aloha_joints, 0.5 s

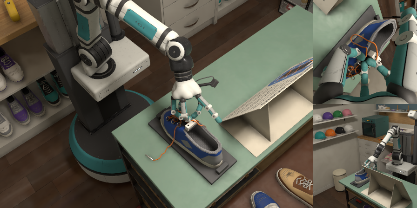R joints -12 3 105 -31 48 123, 634 26 118, 51 -28 -81, -14 -96 25, 7, tips 0 -12 132, 107 -35 135, 7 9 132, -8 9 132, -105 -34 135. Torso joints 455. Base. Camera 1087 -420 1114, -48 33 -81, 66 75 -8
[-0.213, 0.056, 1.835, -0.546, 0.832, 2.139, 0.05, 0.000, -0.012, 0.132, 0.107, -0.035, 0.135, 0.007, 0.009, 0.132, -0.008, 0.009, 0.132, -0.105, -0.034, 0.135, 0.455, 0.000, 0.000, 0.000]

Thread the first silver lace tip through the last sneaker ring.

[-0.214, 0.061, 1.831, -0.562, 0.842, 2.182, 0.09, 0.000, -0.015, 0.132, 0.113, -0.037, 0.129, 0.009, 0.013, 0.133, -0.009, 0.011, 0.133, -0.113, -0.037, 0.129, 0.455, 0.000, 0.000, 0.000]
